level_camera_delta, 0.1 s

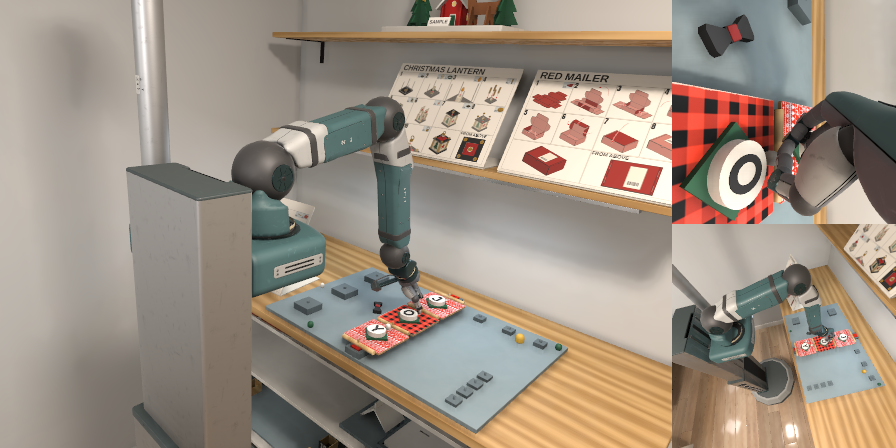R 277 652 1283, 49 86 -14, 12 9 99, 0, tips 17 41 103, 20 51 105, 6 45 62. Base. Camera 1582, 2 30 95, 100 -5 0

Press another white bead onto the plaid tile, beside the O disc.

R500499500500500500500t500500503i499500502m500498512 B500500500
